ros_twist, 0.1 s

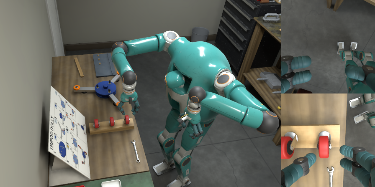R 445 -17 125, -1 1 -100, -95 31 1, 36, tips 0 -27 146, 12 26 146, -12 26 147. L 310 306 208, -1 0 -100, 0 -100 0, 46, tips 0 32 129, 12 -31 130, -12 -31 130. Base. Camera 1003 880 1187, -43 -62 -66, -84 54 5

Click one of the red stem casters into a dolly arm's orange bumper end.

right_twist: {linear: {x: 0.043, y: -0.010, z: -0.062}, angular: {x: 0.00, y: 0.00, z: -0.17}}
right_gripper: {position: 0.033}
right_thumb: {thumb_x: 0.000, thumb_y: 0.025, thumb_z: -0.014}
right_index: {index_x: 0.000, index_y: 0.000, index_z: 0.000}
right_middle: {middle_x: 0.000, middle_y: -0.029, middle_z: -0.012}
left_twist: {linear: {x: 0.000, y: 0.000, z: 0.000}, angular: {x: 0.00, y: 0.00, z: 0.00}}
left_gripper: {position: 0.046}
left_thumb: {thumb_x: 0.000, thumb_y: 0.000, thumb_z: 0.000}
left_index: {index_x: 0.000, index_y: 0.000, index_z: 0.000}
left_middle: {middle_x: 0.000, middle_y: 0.000, middle_z: 0.000}
cmd_vel: {linear: {x: 0.000, y: 0.000}, angular: {z: 0.00}}
